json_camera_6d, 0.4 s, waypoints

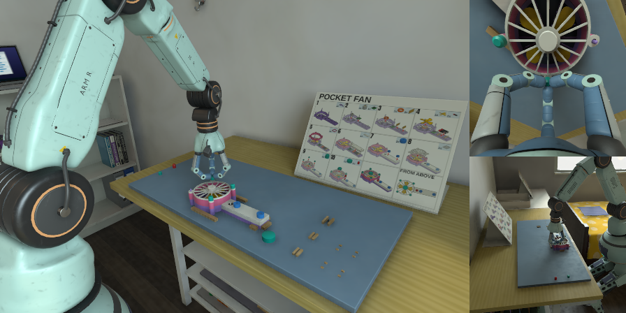R -68 64 871, 6 93 36, -88 -12 45, 8, tips 0 -12 133, 10 6 133, -10 6 132. Base. Camera 441, -6 -93 -37
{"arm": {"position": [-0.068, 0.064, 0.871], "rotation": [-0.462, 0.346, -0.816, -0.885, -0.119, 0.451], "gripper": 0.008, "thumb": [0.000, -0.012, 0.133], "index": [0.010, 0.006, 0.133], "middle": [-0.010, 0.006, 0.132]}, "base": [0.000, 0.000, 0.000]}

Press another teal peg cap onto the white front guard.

{"arm": {"position": [-0.068, 0.070, 0.873], "rotation": [-0.463, 0.346, -0.816, -0.885, -0.119, 0.451], "gripper": 0.000, "thumb": [0.000, 0.003, 0.122], "index": [-0.007, -0.006, 0.117], "middle": [0.008, -0.005, 0.116]}, "base": [0.000, 0.000, 0.000]}
